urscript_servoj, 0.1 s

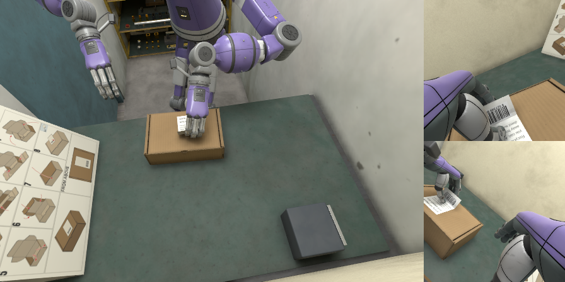R joints 133 48 -111 119 57 -37 53, 523 -52 1036, 19 15 -97, 76 61 24, 96, tips 16 -11 123, 21 104 125, 4 104 125, -13 105 121. L joints 74 55 -55 118 24 -76 85, 568 215 962, 30 -16 -94, -89 -41 -21, 23, tips 15 -30 123, 21 -67 125, 4 -68 124, -12 -70 122. Torso joints 435. Base. Camera 940 425 1557, -50 -18 -85, -30 95 -3
servoj([2.3286, 0.8397, -1.9420, 2.0808, 1.0031, -0.6516, 0.9163]) # right
rq_move(0) # right
set_thumb([0.016, -0.011, 0.123]) # right
set_index([0.021, 0.104, 0.125]) # right
set_middle([0.004, 0.104, 0.125]) # right
set_ring([-0.013, 0.105, 0.121]) # right
servoj([1.2980, 0.9557, -0.9604, 2.0628, 0.4188, -1.3310, 1.4753]) # left
rq_move(195) # left
set_thumb([0.015, -0.030, 0.123]) # left
set_index([0.021, -0.067, 0.125]) # left
set_middle([0.004, -0.068, 0.124]) # left
set_ring([-0.012, -0.070, 0.122]) # left
set_torso([0.435])
set_base([0.000, 0.000, 0.0000])

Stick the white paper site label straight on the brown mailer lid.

set_thumb([0.016, -0.011, 0.124]) # right
set_index([0.021, 0.103, 0.125]) # right
servoj([1.2903, 0.9545, -0.9626, 2.0586, 0.4111, -1.3236, 1.4779]) # left
rq_move(185) # left
set_thumb([0.015, -0.027, 0.124]) # left
set_index([0.021, -0.068, 0.126]) # left
set_middle([0.004, -0.068, 0.125]) # left
